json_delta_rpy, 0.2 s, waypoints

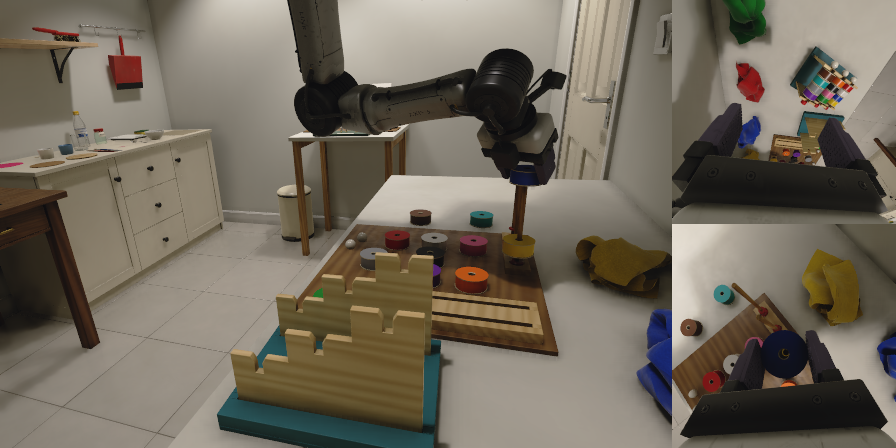R -66 85 190, -55 32 -77, 51 86 0, 51. L 606 136 401, 0 0 -100, 0 -100 0, 94. Base. Camera 654 6 356, -88 -31 -35, -32 95 -6

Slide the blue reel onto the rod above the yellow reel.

{"right": {"position": {"x": 0.4, "y": -0.6, "z": -18.5}, "grip": 0.51}, "left": {"position": {"x": 0.4, "y": -0.2, "z": 0.2}}}
